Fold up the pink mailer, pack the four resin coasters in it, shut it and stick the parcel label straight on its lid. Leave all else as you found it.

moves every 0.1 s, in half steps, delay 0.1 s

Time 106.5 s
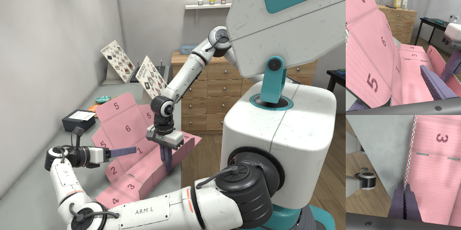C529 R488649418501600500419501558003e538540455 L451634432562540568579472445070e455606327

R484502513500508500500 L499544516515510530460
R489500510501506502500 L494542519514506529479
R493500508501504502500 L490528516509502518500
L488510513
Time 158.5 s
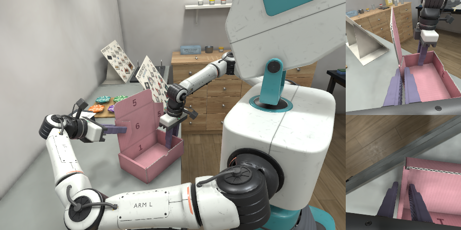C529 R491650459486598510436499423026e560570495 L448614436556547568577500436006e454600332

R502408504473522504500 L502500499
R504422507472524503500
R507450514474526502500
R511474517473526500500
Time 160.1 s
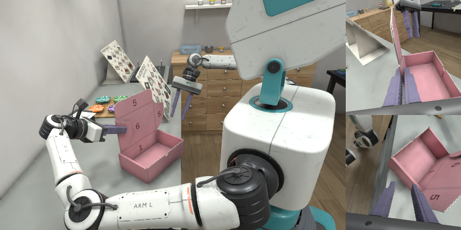C529 R499624473466582453406466507039e596577505 L448614436556547568577500436006e454600332

R504492522473526500500
R497492526472524498500
R485492532471522496500
R470492535470522495500
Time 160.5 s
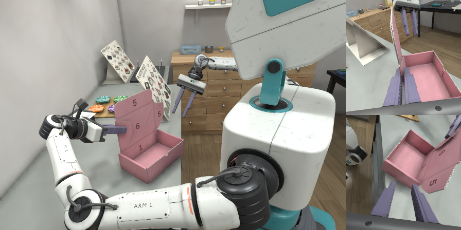C529 R500622478457571445410470532039e603581505 L448614436556547568577500436006e454600332

R458494537469520495500
R451496540469518495500
R449496541468518494500
R446494536470518495500e446508500
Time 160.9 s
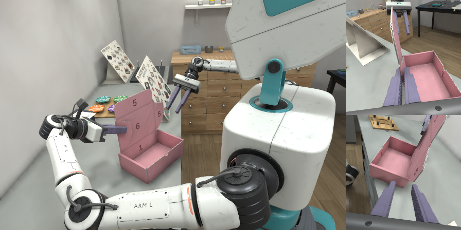C529 R492621486450559436415484551039e597583505 L448614436556547568577500436006e454600332

R439494517473518495500e447506497
R438496493479514495513
R453500463489508496500
R473498446498504501523
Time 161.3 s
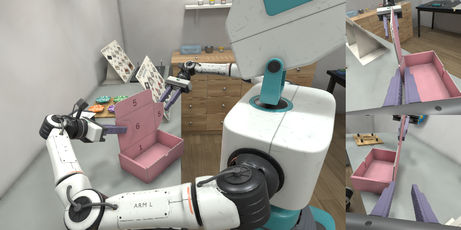C529 R479620489445548431422499562039e585585504 L448614436556547568577500436006e454600331

R501498444
R515500445 L499500503500498500500
R511500441498498501492
R500500437498498501480
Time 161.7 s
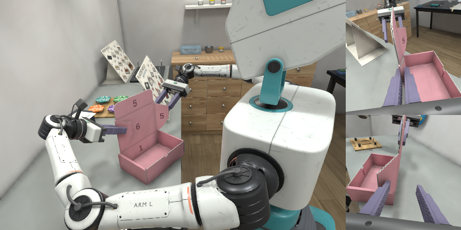C529 R477619478443547432423500564062e588586505 L449614436557547567576500435006e454600332

R487502442
R476504447500500500467
R462508456e465494497
R460510469
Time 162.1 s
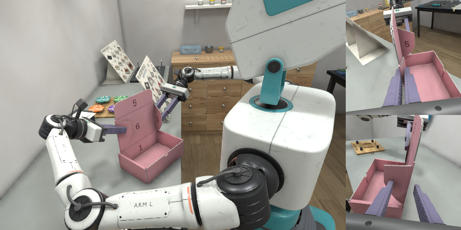C529 R475620466444547432423500564038e588586505 L448614436556547568577500436006e454600332

R474506484 L504500503
R493502495500500500500
hold
R498498501500500500472
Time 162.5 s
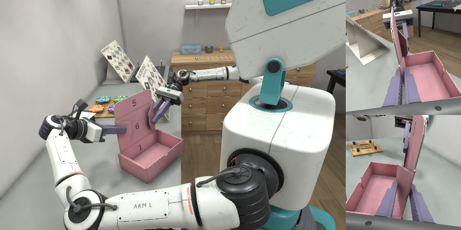C529 R470621462444547432423500563028e583585504 L448614436556547568577500437006e454600331

hold
hold
hold
hold
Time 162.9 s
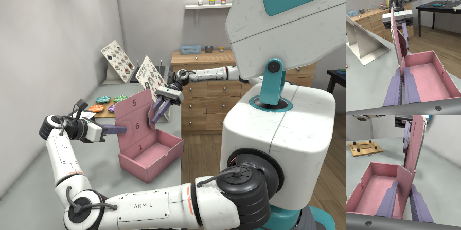C529 R470621462444547432423500563019e582585504 L448614436556547568577501437006e454600331

hold
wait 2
R498500501500504500540
R500500500500504500540
R498500501500504500540
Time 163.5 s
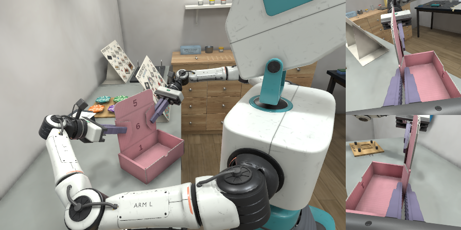C529 R470621462445547431422500562007e582585504 L449614436557547568576501435006e454600332

R498500501501504502540
R498500501501502502540
R500502500500502500540
R500502500500502500530
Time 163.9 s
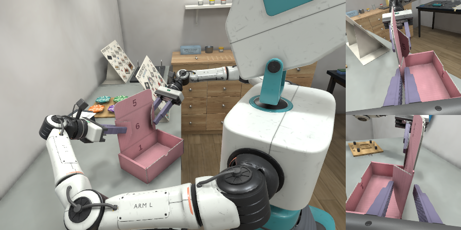C529 R470621462444547431422500563047e582585504 L448614436556547568577500437006e454600331

hold
R500500500
hold
R507498510
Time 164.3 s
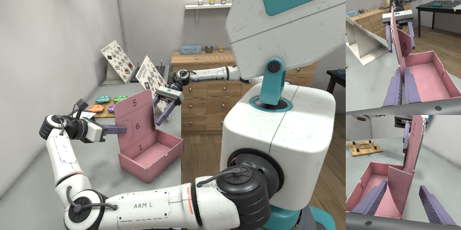C529 R470621462444547432423500564077e583585504 L448614436556547568577500437006e454600331

R531496540
R555490566503500496500
R571482563505502488500
R578472544511504481500 L500500496500496500500
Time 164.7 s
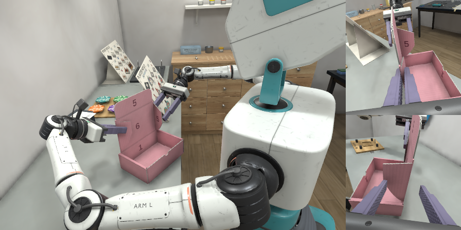C529 R478619472444549433423500564077e588585505 L448614437556547568577500436006e454600331

R579466528516506474500 L499500485500480500500
R572456518517508471500 L498500474500468500500
R555440506514512470500 L499500467500464500500
R541430497513516471500e512446492 L503500470500464500500
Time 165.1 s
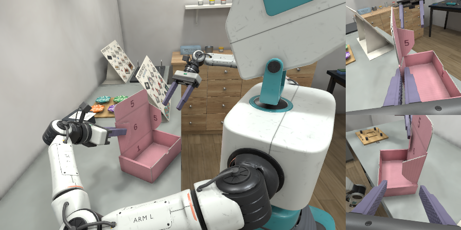C529 R494611478451565442428507569077e600578505 L448614433543547577587501450006e454603321

R532424493513518473500 L506500472500464500500
R526420489513520473534 L509500473499464498500
R519418484513518473500 L511500472499464498500
R511418477515516472500 L512500474498464501500
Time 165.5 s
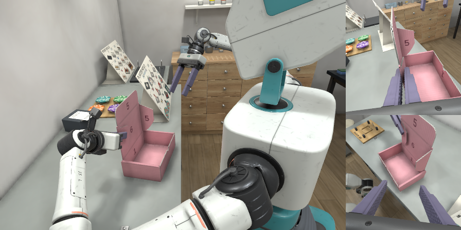C529 R501594476458579456441513579077e601566503 L450614427520547586597500477006e458602301

R502416468516514474500e445420470 L513500476498464501500
R495426467516512479500e446424464 L515500477499464498500
R495458480509508487500 L516502479499464498500
R499488494 L518502482499464498500
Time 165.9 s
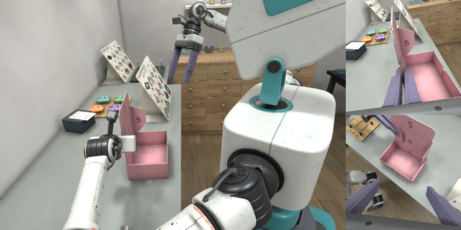C529 R501577469470590469451513586111e590550497 L453614421496547588600501505006e463597289

L520502486497464499500
L516500487497468499500
L506500490499480498500
hold
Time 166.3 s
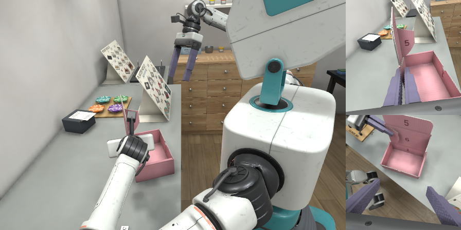C529 R501577469470590469452514587111e589549496 L457614418474547585596501528006e464597288

L498500501
hold
L503500501499500498532
L513500504
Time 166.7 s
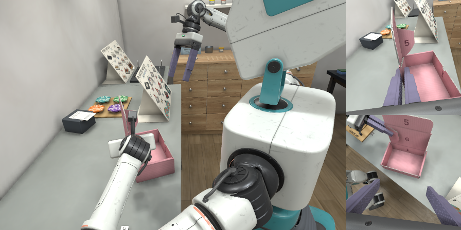C529 R501577469470590469452514587111e589549496 L457614418474547584596500530006e463597288

L523494497496504497500
L525476461495510494500
L525456429491510491500
L526438427482504491500
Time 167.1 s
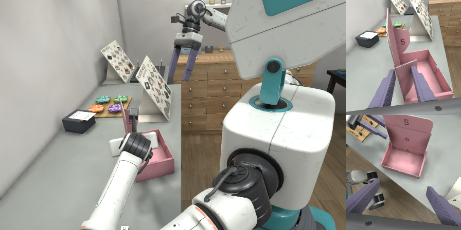C529 R501577470470590469452514587111e589549496 L461610413479550584597498526038e465594285

L528428439474496493500
L528422453469490495500
L522422462468490498500e455446572
L512434474469504500500e463446570
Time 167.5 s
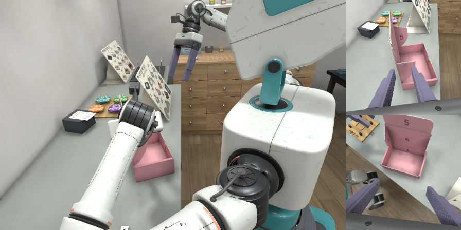C529 R501577469470590469452514587111e589549496 L467595400478566572595499530038e464585284

L500450482470518499500
L489464492478528500500
L484474499483534502500
L480480501487536504500
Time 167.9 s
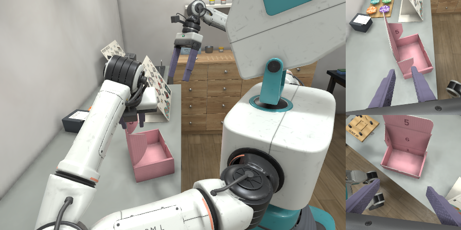C529 R501577469470590469452514587111e589548496 L466584397488579561599504515038e459576297

L479484502489534505500
L478486504489534505500
L478488504489534505500
L478490504490536507500
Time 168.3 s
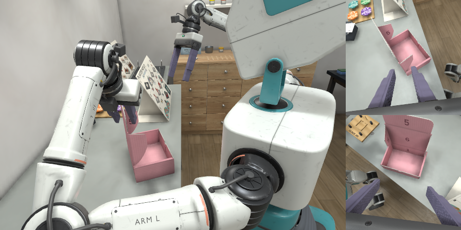C529 R501577469470590469452514587111e589549496 L462581397501584555599507488038e456575304

L478488504490536507500
L478488504491534504500e495478536
L478488504491534504500e501468524
L478488504490536507500e504460522
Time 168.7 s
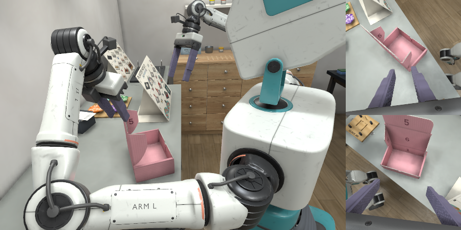C529 R501577470470590469452514587111e589549496 L457579398512588547592509461038e454572312

L481490503492532506500e505458524
L490494503495516503500e505474511
Le502492504
hold
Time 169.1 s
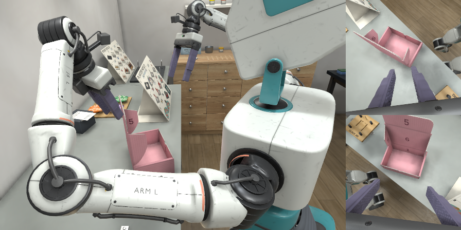C529 R501577470470590469452514587111e589549496 L454577399517590539583509445038e455564316

hold
R498498501 L500498500
R500490500e500488500 L500490500e499490498
R500474500e503474501 L500474500e499474498
R500460500e503460501 L500460500e500460500
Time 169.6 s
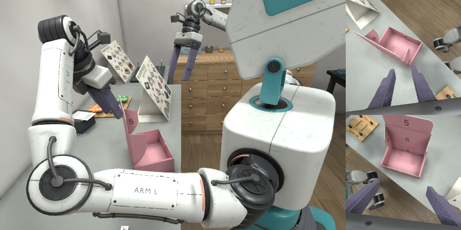C529 R501576469470590469452514587111e588548496 L454576399517590540583509445038e455564316

R500450500e499454498 L500450500e501454502
R500448500e499454498 L500448500e502452504
R500452500e499456498 L500452500e501456502
R500456500e500458500 L500458500e500458500
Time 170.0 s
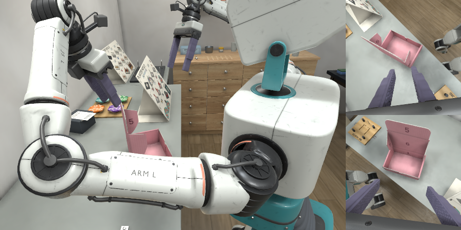C529 R501565469470590469452514587111e588538495 L454565399517590540583509445038e455554317

R500458500e500458500 L500458500e500458500
R500460500e503460501 L500460500e499460498
R500464500e503460501 L500464500e499462498
R500472500e504464504 L499472498e499466494
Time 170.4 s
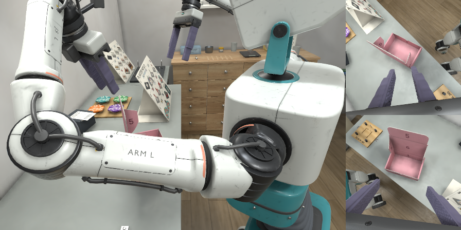C529 R501556469470590469452514587111e588529495 L454556399517590540583509445038e455544317

R500486500e504480503 L499486498e499480494
hold
hold
hold
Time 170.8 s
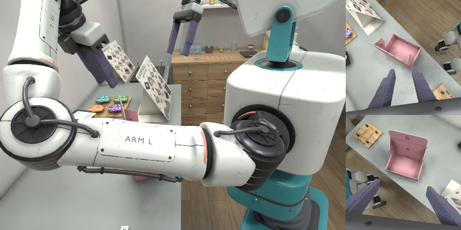C529 R501552469470590469452514587111e589524496 L454553399517590540583509445038e455540316

R500498500
R500498500
B500500496
B500500489
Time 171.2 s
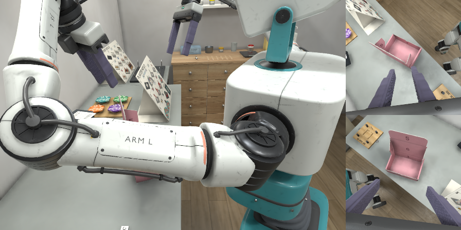C529 R501552469470590469452514587111e589524496 L454552399517590540583509445038e455540316

B500500479
L502500504500502500500 B500500469
B500500460
R503500501 B500500452
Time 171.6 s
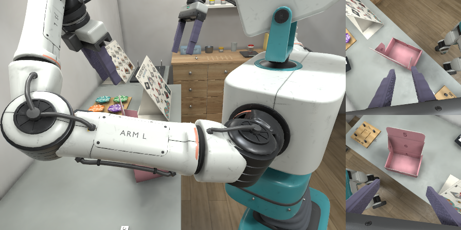C529 R507552473468590471457514589111e596524495 L455552406519590539579509440038e452540323

R503500501 B500500444
B500500438
R501500502 L501498502 B500500432
B500500427
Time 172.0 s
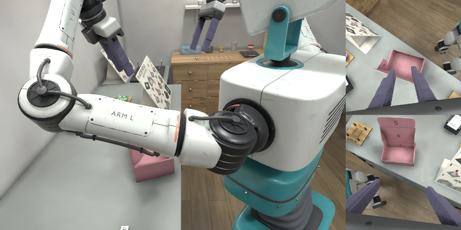C529 R525552483464590477473514595111e616524489 L463552425525590535568509427038e446540344

B500500424
B500500421
B500500420
R502500499 B500500420
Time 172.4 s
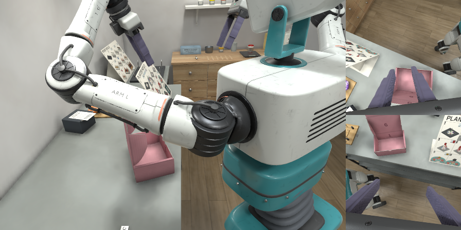C529 R552552491459590486495514599111e643524476 L479552449533590528550509414038e444540374

B500500421
B500500423
B500500427
B500500431
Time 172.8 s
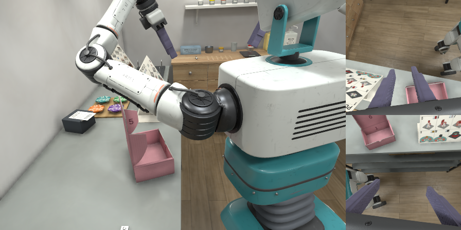C529 R582552493457590496519514597111e666524456 L500552469539590519528509404038e448540405

B500500437
B500500443
R498498501 B500500451
B500500459
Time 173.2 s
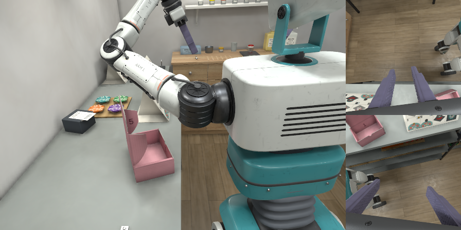C529 R606552489457590504538514592111e681524437 L521552482541590511508509401038e457540429

R497500499 B500500468
L497500499 B500500476
R498500501 B500500486
L497500499 B501500495
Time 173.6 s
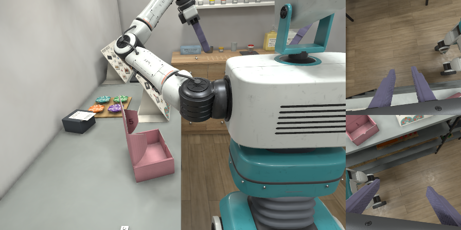C529 R618552485458590509547514587111e687524425 L533552486542590507498509400038e464540440

B506500500
R498500501 B514500501
B524500500
B534500500
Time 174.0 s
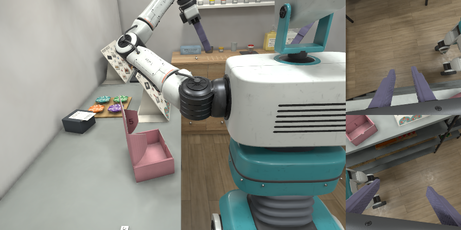C529 R618552486458590509548513587111e688524427 L533552489543590507497509400038e464540444

B542500500
B548500500
B554500499
B560500499
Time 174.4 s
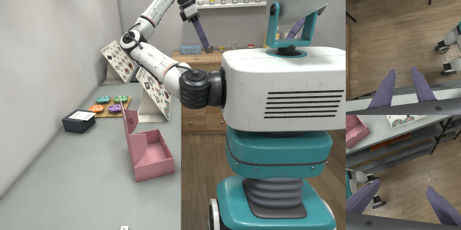C529 R619552504458590509548513587111e688524444 L534552506543590507497509400038e465540461

B564500500
B567500500
B568500500
B568500500
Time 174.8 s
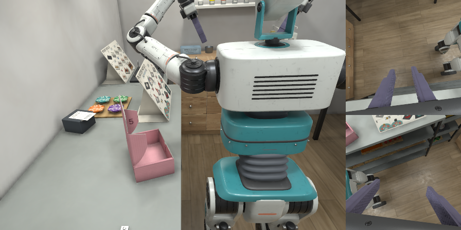C529 R620552532458590509548514587111e689524472 L534552534543590507497509400038e465540489

B568500500
B566500499
B562500499
B558500500
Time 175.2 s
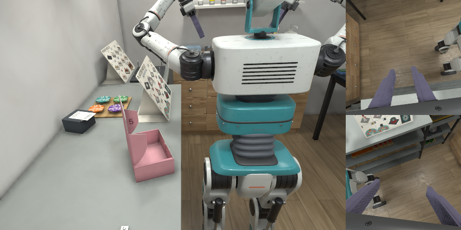C529 R620552562458590509548514587111e689524502 L535552564543590507497509400038e466540519

B552500500
B545500500
B538500500
B530500500
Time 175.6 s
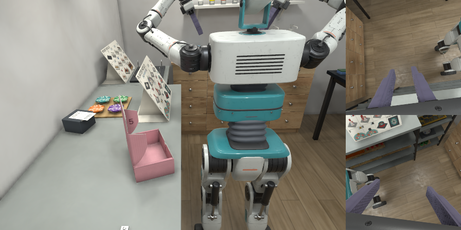C529 R621552585458590509548514587111e690524525 L536552588543590507497509400038e467540542

B521500500
B512500500
hold
B500500504
